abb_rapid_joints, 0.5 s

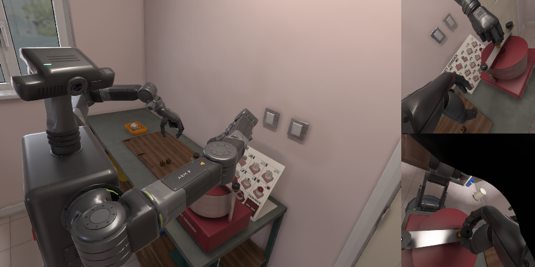R joints 96 -5 -88 28 127 -110 -108, 498 22 308, -1 0 -100, -86 51 1, 23, tips 15 27 124, 24 64 126, 6 65 125, -10 42 56, -22 42 51. L joints 119 71 -104 117 92 -63 20, 433 268 347, 0 0 -100, -89 46 0, 44, tips 15 -17 124, 24 -76 126, 6 -76 125, -10 -40 66, -21 -39 59. Torso joints 381. Base. Camera -46 -549 812, 56 71 -43, 80 -59 8
T_ROB_R: MoveAbsJ [95.7,-5.3,-88.4,28.1,127.4,-109.7,-107.7], vmax, fine, tool0;
T_ROB_R: g_MoveTo 22.9;
T_ROB_R: Set_thumb [14.8,26.6,124.0];
T_ROB_R: Set_index [24.4,63.9,125.5];
T_ROB_R: Set_middle [5.6,65.2,124.9];
T_ROB_R: Set_ring [-10.5,42.5,55.9];
T_ROB_R: Set_little [-22.0,41.7,51.2];
T_ROB_L: MoveAbsJ [119.0,71.0,-104.2,116.9,91.8,-62.6,20.4], vmax, fine, tool0;
T_ROB_L: g_MoveTo 43.9;
T_ROB_L: Set_thumb [15.0,-17.4,124.3];
T_ROB_L: Set_index [24.0,-76.4,125.6];
T_ROB_L: Set_middle [5.9,-76.2,125.1];
T_ROB_L: Set_ring [-9.8,-39.9,66.1];
T_ROB_L: Set_little [-21.3,-39.4,59.3];
Set_torso [380.7];
Set_base [0.0,0.0,0.0];

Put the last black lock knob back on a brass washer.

T_ROB_R: MoveAbsJ [95.8,-5.6,-88.7,27.8,127.0,-109.8,-108.1], vmax, fine, tool0;
T_ROB_R: g_MoveTo 8.2;
T_ROB_R: Set_thumb [17.6,48.3,117.2];
T_ROB_R: Set_index [21.7,50.6,121.1];
T_ROB_R: Set_middle [6.6,55.1,120.9];
T_ROB_R: Set_ring [-10.7,42.8,55.5];
T_ROB_R: Set_little [-21.6,41.7,51.2];
T_ROB_L: MoveAbsJ [119.0,71.1,-104.2,116.9,91.8,-62.5,20.3], vmax, fine, tool0;
T_ROB_L: Set_thumb [14.9,-17.5,124.3];
T_ROB_L: Set_index [23.9,-76.8,125.5];
T_ROB_L: Set_middle [5.9,-76.3,125.0];
T_ROB_L: Set_ring [-9.8,-39.8,65.9];
T_ROB_L: Set_little [-21.1,-39.3,58.5];
Set_base [0.0,-0.1,0.0];
